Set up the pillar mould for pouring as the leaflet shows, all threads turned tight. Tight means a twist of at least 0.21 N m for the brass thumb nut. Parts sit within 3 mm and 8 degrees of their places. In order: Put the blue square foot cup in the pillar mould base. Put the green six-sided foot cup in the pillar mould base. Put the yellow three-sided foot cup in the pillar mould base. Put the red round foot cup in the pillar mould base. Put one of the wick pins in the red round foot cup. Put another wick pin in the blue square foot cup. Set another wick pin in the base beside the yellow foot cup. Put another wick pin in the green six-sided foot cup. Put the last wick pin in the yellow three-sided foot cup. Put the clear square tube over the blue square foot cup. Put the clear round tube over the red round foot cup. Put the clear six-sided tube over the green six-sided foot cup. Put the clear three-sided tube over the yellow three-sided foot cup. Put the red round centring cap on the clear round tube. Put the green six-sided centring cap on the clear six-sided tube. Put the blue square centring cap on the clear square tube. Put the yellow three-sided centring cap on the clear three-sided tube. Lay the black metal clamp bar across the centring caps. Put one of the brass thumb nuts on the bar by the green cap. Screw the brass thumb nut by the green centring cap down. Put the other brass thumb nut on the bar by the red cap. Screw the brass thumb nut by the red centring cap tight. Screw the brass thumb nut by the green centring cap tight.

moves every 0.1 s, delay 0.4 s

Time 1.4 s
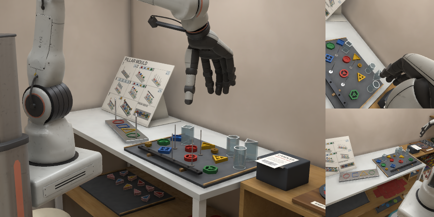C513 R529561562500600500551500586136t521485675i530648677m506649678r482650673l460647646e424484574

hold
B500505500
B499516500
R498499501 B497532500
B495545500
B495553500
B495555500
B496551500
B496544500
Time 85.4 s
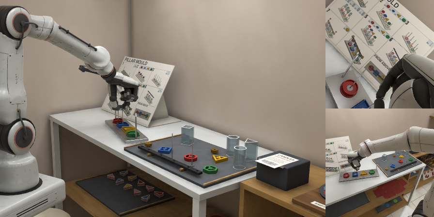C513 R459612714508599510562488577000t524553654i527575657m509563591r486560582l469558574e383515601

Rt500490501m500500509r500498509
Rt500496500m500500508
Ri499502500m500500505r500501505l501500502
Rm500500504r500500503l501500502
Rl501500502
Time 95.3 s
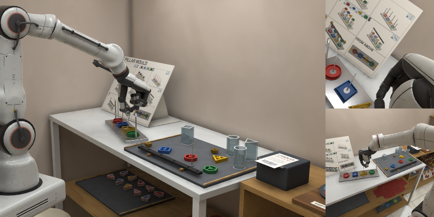C513 R468611698493599507572500569000t524554654i527574657m509564591r486560582l469558574e382515598

R491502500500500491500
R494502500
hold
hold
hold
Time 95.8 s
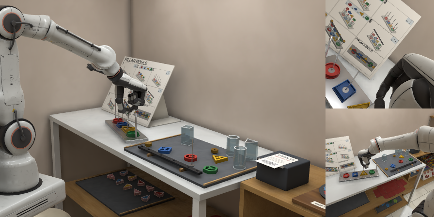C513 R467611697505600507573491568000t524555653i527574657m509564591r486560582l469558574e378514595

R499497500
R499493499
R500493499502499500500
R500495499503499500500
R500498498503500500500
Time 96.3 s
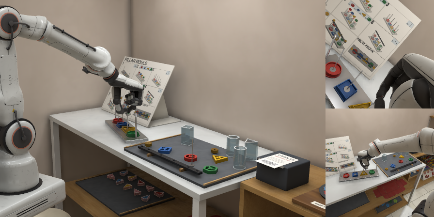C513 R466612697509599507572489568000t524555653i526574657m509564591r486560582l469558574e377514593

R499498498503500500500
R499498499502500500500
hold
R500500500
hold
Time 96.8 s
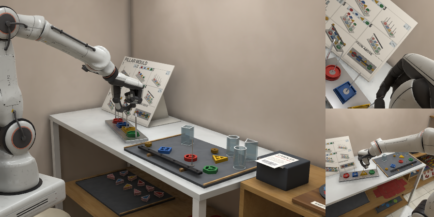C513 R465609697509599511572486568000t524555654i526575657m509564591r486560582l469558574e376514592

R500500500500500499500
R497500499500500496500
R495501499499500492500
R494502500499500491500t502502499i501496498
R494502501500500491500
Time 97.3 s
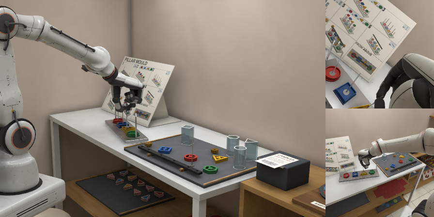C513 R465609697509599512572485568000t524555654i526575657m509564591r486560582l469558574e375515591

R495501500500500493500
R497502500
R499503500
R500503500
R500502499500500501500
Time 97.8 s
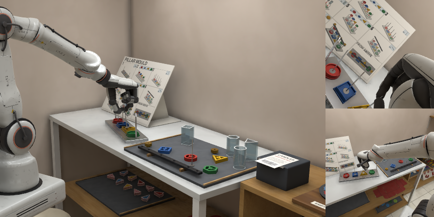C513 R464610697523597511569476568000t525554654i527574657m509564591r486560582l469558574e374515588

R502501499500500504500
R505500499500500507500
R506501500500500508500
R508501499500500508500
R507501500500500507500
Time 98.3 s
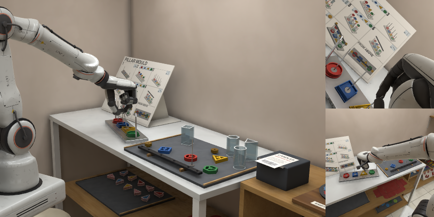C513 R463611697523597511569476568000t526554654i527574657m509564591r486560582l469558574e374515588

R504501500500500504500
hold
hold
R499496499
R499492499t499503500
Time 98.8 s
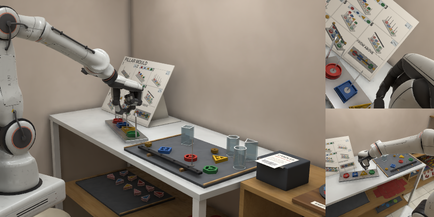C513 R466612697510599511572485568000t526554653i527574656m509564591r486560582l469558574e376514592

R499492500499500498500
R499495500499500497500
R499497500499500498500
R499499499
hold
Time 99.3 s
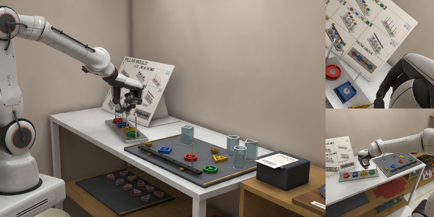C513 R466610697509599511572486568000t525554654i527574657m509564591r486560582l469558574e376514592

hold
R498501499500500496500
R495502499500500493500
R493502500500500492500
R494501500500500493500
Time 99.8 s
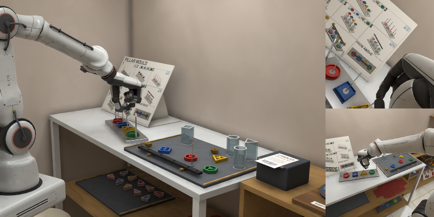C513 R465609697512599509571485568000t524554654i527574657m509564591r486560582l469558574e375515591

R496502500500500496500
R498504500
R499503500
R499502499
R502501499500500503500t501503499
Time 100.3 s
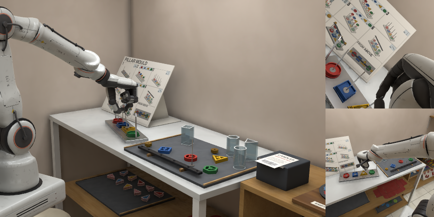C513 R464610697523597509569477568000t524554654i527574657m509564591r486560582l469558574e374515588

R505501499500500507500
R507501500500500509500
R507501499500500509500
R507501500500500508500
hold
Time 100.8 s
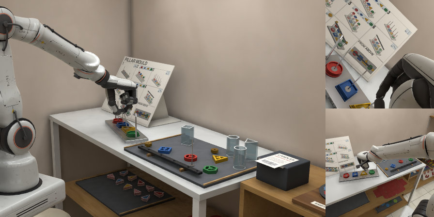C513 R464611697521597509570479568000t524554654i527574657m509564591r486560582l469558574e374515589

R501501500
hold
hold
Rt501502499i500498499
Rt500501500i500499500
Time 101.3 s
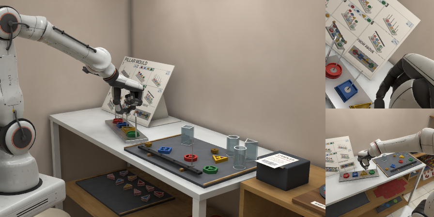C513 R466612697508599509572488568000t525554654i527574657m509564591r486560582l469558574e377514593

Rt500499500i500501500
Rt500498500i500501500
Rt500497500i500502500
Rt500497500i500503500
Rt500493500i499510499m500500503r500499503l500499502
Rt500488501i498514499m500499508r500500505l500500504
Ri498513500m499498510r500499506l500499505
Rt500495500m499499509r500500505l500499503
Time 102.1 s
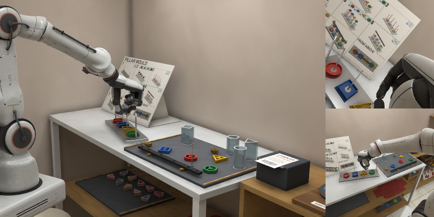C513 R466612697508599509572488568000t524552654i527576657m509564591r486560582l469558574e377514593

Rm500500506l500500502
Rr500500503l500500502
Rm500500502r500500503l501500502
Rl501500502
Rr500499502l501500502
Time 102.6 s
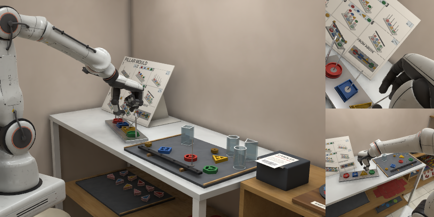C513 R466612697508599509572488568015t524540655i525592656m509562601r486559588l469557579e377514593

Rm500500501
R500499499r500499501l500499502
R500497499r500499501
R500493499
R500484500
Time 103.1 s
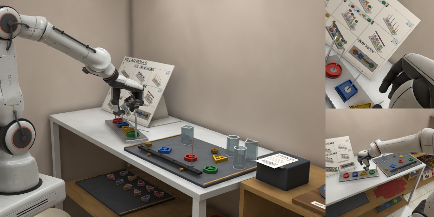C513 R466612697508599509572488568015t524541654i525592657m509562605r486559592l470557582e377514593

R502476496
R509473484500503500500
R517476472500505501500
R523483463500507501500
R526492459499508500500
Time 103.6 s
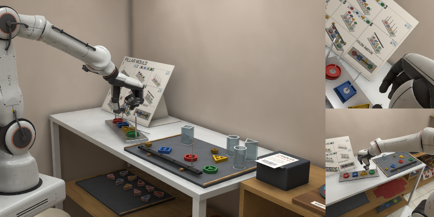C513 R466610697508599509572488568015t524541654i525592657m509562605r486557594l469556584e376514592

R527497456499508500500
R527499457499508500500
R527500457498509500500
R527500457498509500500
R527500457499508500500
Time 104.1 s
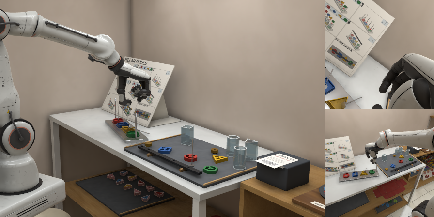C513 R475598682508599509578488561015t524541654i525592657m509562605r486557594l469556584e370515588

R528500456499508500500
R528500456498509500500
R527500456498509500500
R527501456498509500500
R528501456498509500500
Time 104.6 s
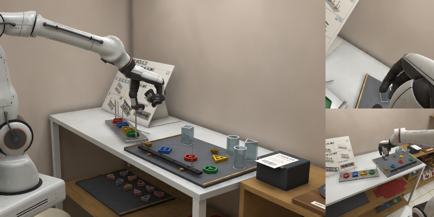C513 R489598659508599507587489549015t524541654i525592657m509562605r486557594l469556584e367515589

R527500457498508500500
R527500457499508499500
R527501457499509499500
R526501458498509500500
R525502460498508500500
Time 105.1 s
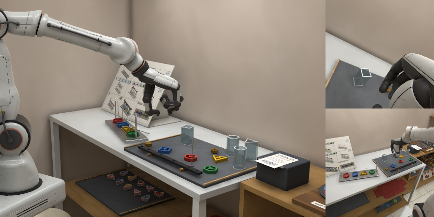C513 R504598635508600505593491534015t524541654i525592657m509562605r486557594l469556584e372515593

R524505462498507499500
R522510465499507499500
R518513471499506500500
R511515483
R505514493499502499500
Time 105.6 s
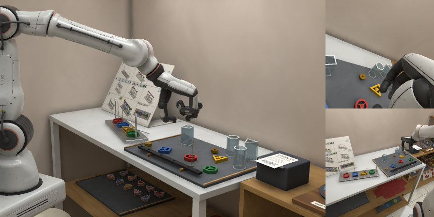C513 R518598612508600503598492520015t524541654i525592657m509562605r486557594l469556584e381514595

R501509498
R499503500
hold
hold
R499509500t500504500i500496500
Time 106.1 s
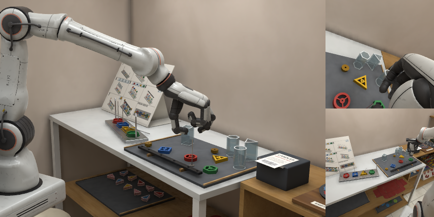C513 R526605599508600502599492512015t524541654i525592657m509562605r486557594l469556584e390515594

R499518500t500505500i500495500
R499520500i501495500
R500514500i501495500
R499508500t500502500i501495500
Rt500502500i500495500
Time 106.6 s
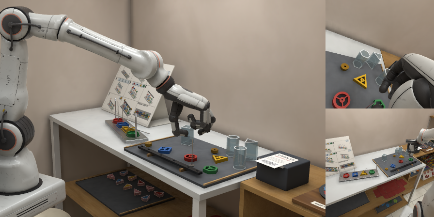C513 R526607599509600501599491512014t524541654i525592657m509562605r486557594l469556584e390515594

Rt500503500i500495500
Rt500503500i500495500
Rt500504500i501494500
Rt500504500i501494499
Rt500504500i501494499
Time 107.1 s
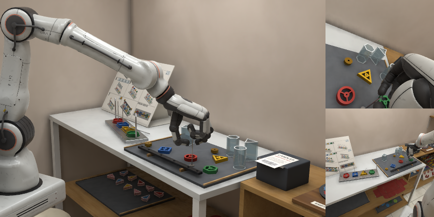C513 R526614599509600501599491512005t524546654i526584657m509562605r486557594l469556584e392515594

Rt500504500i500496500
Rt500504500
Rt500500499i500499499
Rt500501499i500497498m500500498r500500498l501500499
R499498500t501502498i501496497m500499495r500500496l501501496
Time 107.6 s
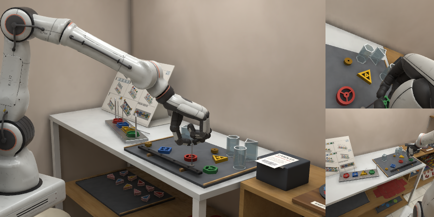C513 R526614599509600501599491512000t524552655i527576657m509562605r486557594l469556584e392515594

R497488501499499500500t501504499i501496498r500500496
R491477503m500500495r500500496l501501496
R476472507500497500500m500500495r500500496l500501497
R461476511500494500500r500500496l500501497
R452484513500492500500m500500496r499501496l500501497
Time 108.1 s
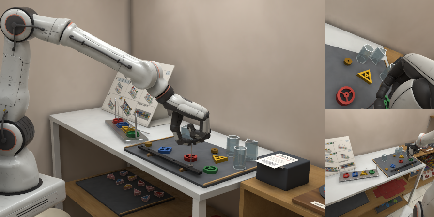C513 R526613599509600501599491512000t524553654i527574656m509561603r486557592l470556583e392515594

R447491514500491501500m500500496r499501496l500501497
R447496515500491501500
R449499516501491502500m500501497r500502498l500500498
R464501515501492502500
R482501516500492502500
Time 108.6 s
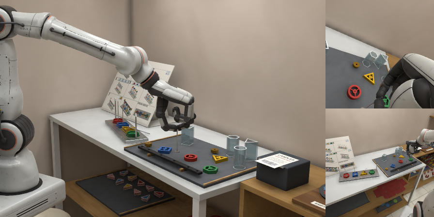C513 R511602604510600501598490520000t525554654i527574656m509561596r486557585l470558577e374515595

R491501521500491502500m500501499r500501499
R493500528500490502500
R491500539501490501500
R489500547501490501500
R487500545501492500500
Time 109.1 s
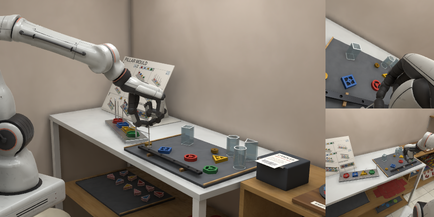C513 R490601612510600502593490534000t525554654i527574656m509562592r486559582l469558574e354518595

R487500540501494500500
R487500536501495500500
R488500535501495500500
R488500531502495501500
R487499529502496501500
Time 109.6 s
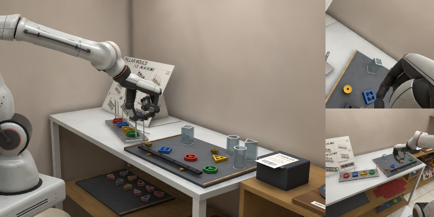C513 R485601632508600503586492550000t525554654i527574656m509563591r486560582l469558574e355518590

R486499527501496500500
R485500527501496500500
R483500529501495500500
R480500532501495500500
R483501532501495500500
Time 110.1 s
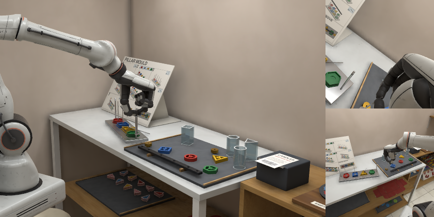C513 R478601650507600504582492557000t525554654i527574656m509563591r486560582l469558574e357518586

R490504530501494500500
R501507533501495501500
R509511535501496501500
R510515525501497500500
R506517512
